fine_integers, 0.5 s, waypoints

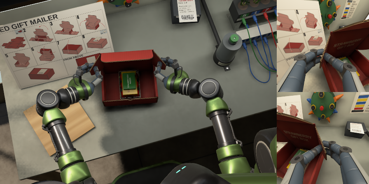R 530 -136 977, 86 17 -48, 19 -98 0, 0, tips 0 -8 144, 12 5 145, -12 8 146. L 580 119 977, 73 -49 -47, -56 -83 0, 0, tips 0 9 143, 12 -4 144, -12 -7 145. Base. Camera 88 78 2168, 29 -8 -95, -27 -96 0
52958,-13552,97699,-26040,-2560,-15535,0,0,-788,14361,1152,465,14516,-1151,816,14615,58003,11914,97679,23510,-7243,14212,0,0,911,14294,1151,-373,14443,-1152,-688,14509,0,0,0

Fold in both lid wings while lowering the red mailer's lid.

50053,-8758,95672,-26412,-1704,-15618,0,0,1364,13099,1151,-1149,13633,-1152,-1004,13770,53426,8537,95549,24044,-6420,14382,0,0,-1118,13186,1152,1170,13643,-1151,892,13793,27,19,0
